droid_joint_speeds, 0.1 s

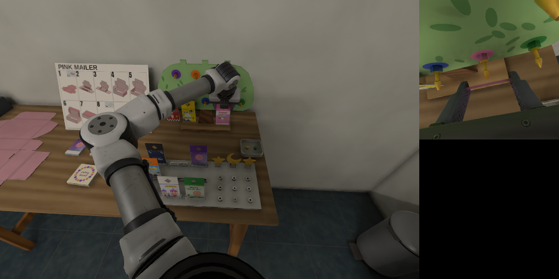R joints -43 98 87 92 107 71 129, 905 -38 909, 54 -2 -84, -4 -100 0, 60. Torso joints 546. Base. Camera 252 2 1342, 72 2 -69, 3 -100 0

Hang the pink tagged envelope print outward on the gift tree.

[0.14, -0.01, 0.02, -0.27, -0.03, -0.04, 0.13, 0.49, 0.000, 0.000, 0.000, 0.00]
